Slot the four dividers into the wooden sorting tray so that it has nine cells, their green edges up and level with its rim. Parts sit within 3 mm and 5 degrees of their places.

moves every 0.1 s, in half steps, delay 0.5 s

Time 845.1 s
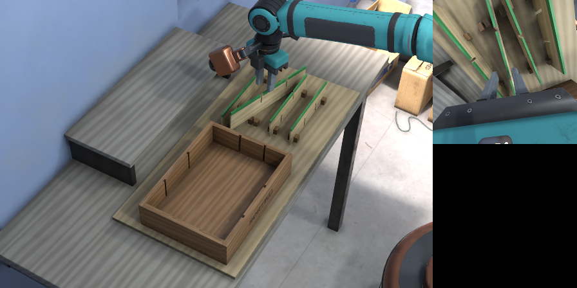C545 R532815616500600500569500427030

R506548498
R503538497
R501524497
hold
hold
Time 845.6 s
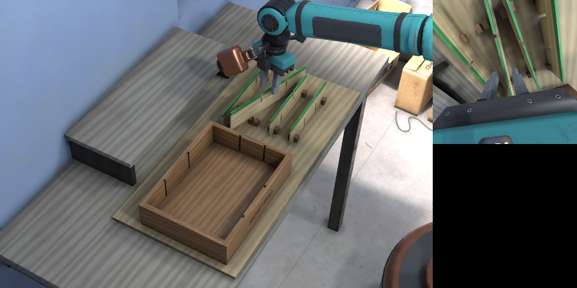C545 R535820617494600494572500431030

hold
R503498497498500501470
hold
hold
R502496499
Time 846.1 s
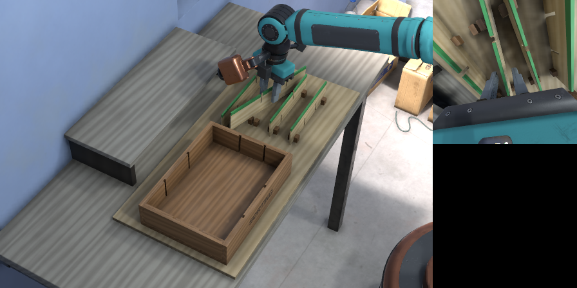C545 R535826616494600494572500431030

hold
hold
hold
hold
hold
hold
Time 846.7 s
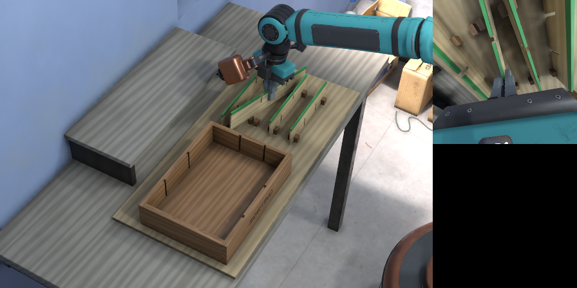C545 R535826616494600494572500431003

R502488499
R502476499
R501446497
R500416496502502499500
R499392486502512499500
R493384472502524499500
R486406448502548499500
R479432424502572499500
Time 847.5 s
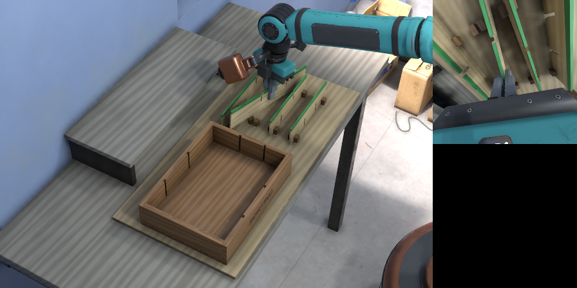C545 R535825617494600493572500431003

R472464401501594497500
R467480384501608497500
R464492376501616497500
R463496373501622497500
R464498370499624498500
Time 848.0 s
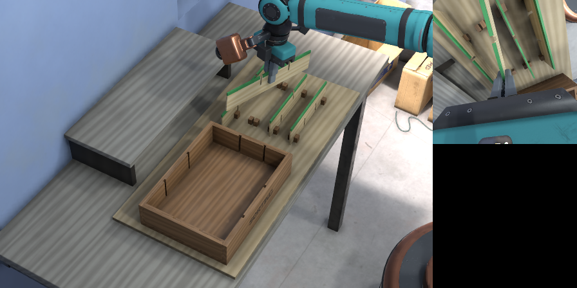C545 R534806612494600495561500420003

R464498370499624498500
R466498369497622499500
R465496372497622499500
R465496372497622497500
R465498372497624497500
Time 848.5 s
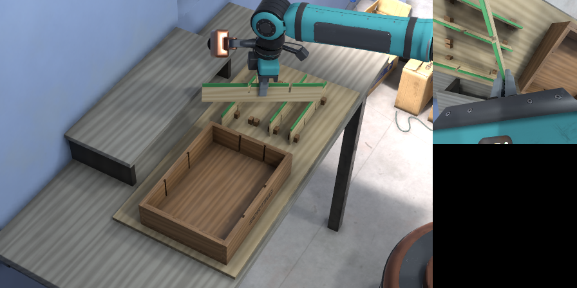C545 R528803590495600501490500400003

R464498370495624498500
R464498370496624500500
R465500372496620500500
R466502376496616500500
R470508391496602500500
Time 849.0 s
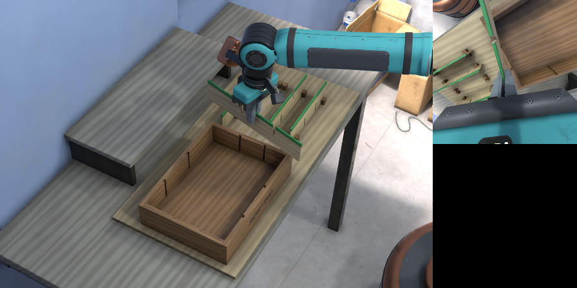C545 R522803567497600503425500434003

R476514411496584500500
R483522440496558501500
R491526465496536501500
R498526484
R500524496
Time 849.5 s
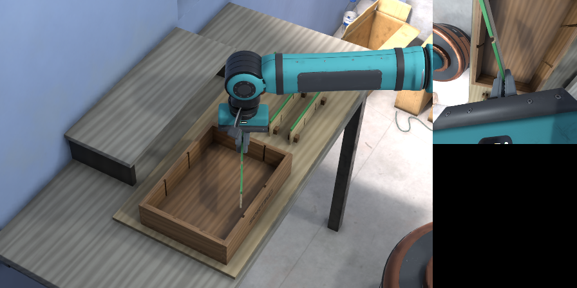C545 R514803540500600502402499518003

R502516499
R503510501
hold
hold
hold
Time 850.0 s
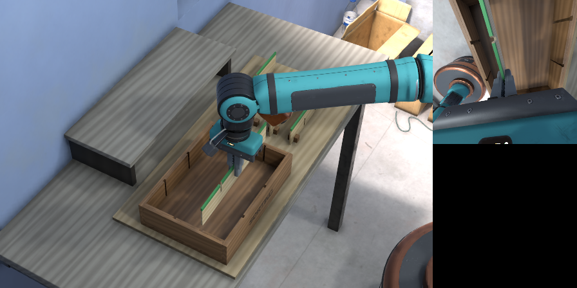C545 R511807530500600500413500549003

hold
hold
hold
R501498502
R501498504
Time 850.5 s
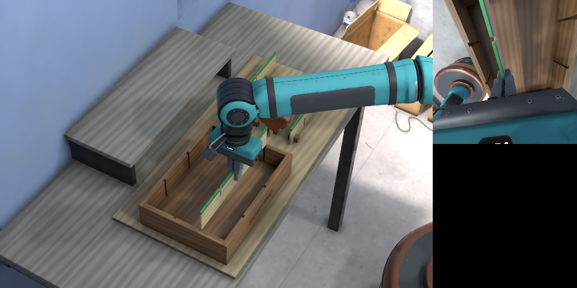C545 R511810530500600500413500550003

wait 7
R502498499
R501500497
R501502497
R501506497
R502510499
R503512501
R503510501
hold
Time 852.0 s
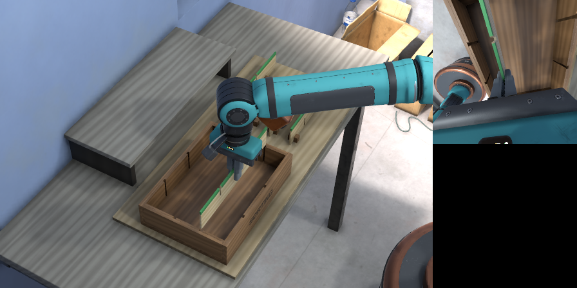C545 R511810530500600500413500550003

hold
hold
hold
R503502501
R503510501
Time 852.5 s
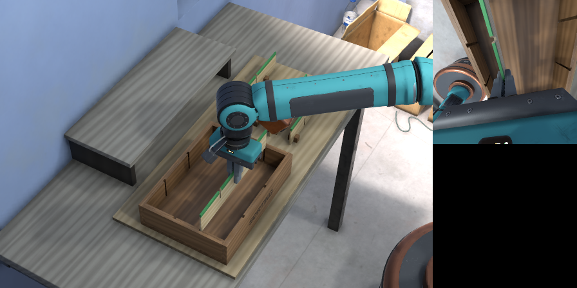C545 R511812530500600500413500550003

R503528501
R502546499
R500560500
R502564499
R503552501
R503536501500500500527
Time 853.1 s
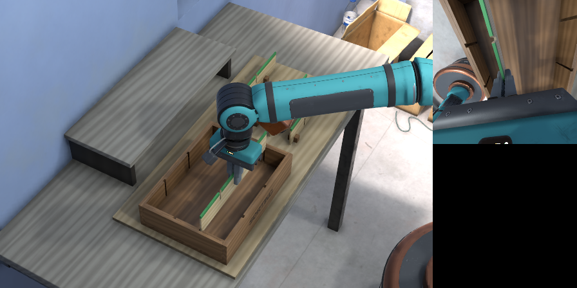C545 R511814530500600500413500550003

hold
hold
hold
R503498501
hold
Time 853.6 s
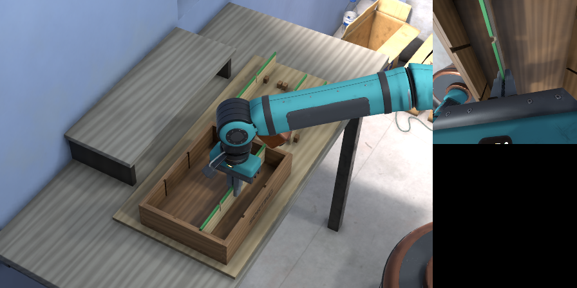C545 R511825530500600500413500550016

hold
R503488501
R503474501
R504444505
R507420512
R518412536
R531424563
R550450601
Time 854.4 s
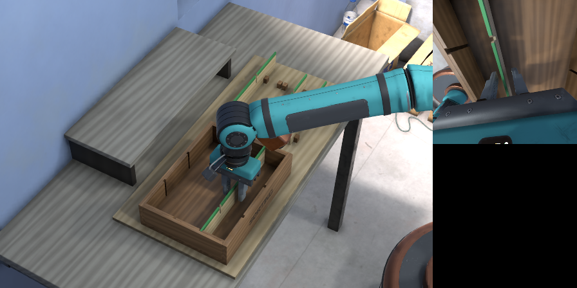C545 R511826530500600500413500550030

R565472631
R575488651
R579494662
R583496667
R582498670
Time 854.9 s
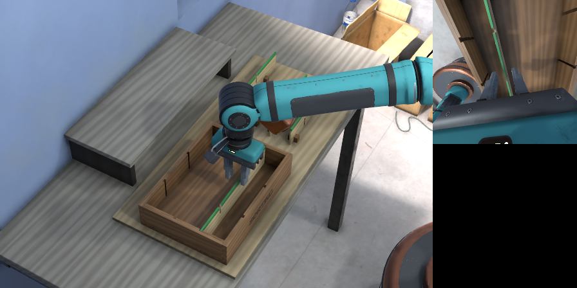C545 R514813535500600500413500550030

R584498669
R582500670
R583504667
R581508662
R572514644
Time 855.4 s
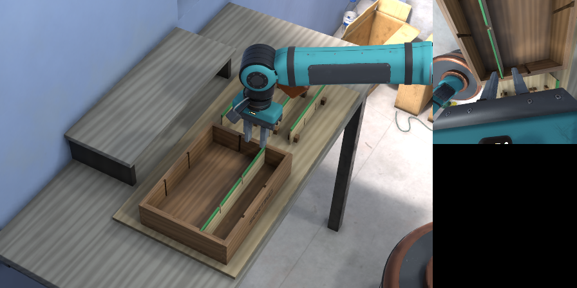C545 R527810565500600499413500550030

R561516622
R543518586
R528516554
R512512525
R506506510
